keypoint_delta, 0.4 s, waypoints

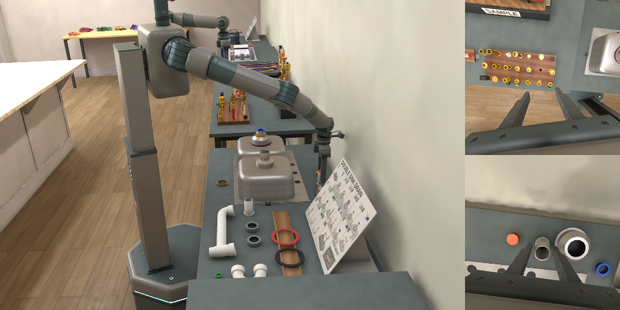R 391 933 1767, 0 100 0, -1 0 -100, 55. L -69 558 2495, 0 100 0, 25 0 -97, 67. Base. Camera 984, -2 42 91, 100 4 0

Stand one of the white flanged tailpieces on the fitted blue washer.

R500500500499500445500500554 L500500500 B500500500
